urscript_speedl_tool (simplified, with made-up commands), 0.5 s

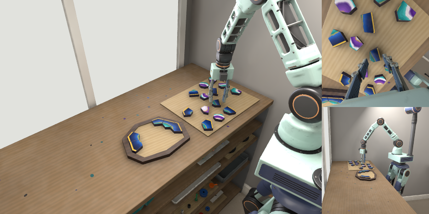R 276 697 985, 0 100 -1, 100 0 -1, 54. Base. Camera 754, -1 61 80, 100 1 0

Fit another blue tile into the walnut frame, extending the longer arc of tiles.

speedl(in_tool([0.000, -0.003, 0.030, 0.00, 0.00, 0.00]), a=5)
rq_move(155)
set_base([0.000, 0.000, 0.000])
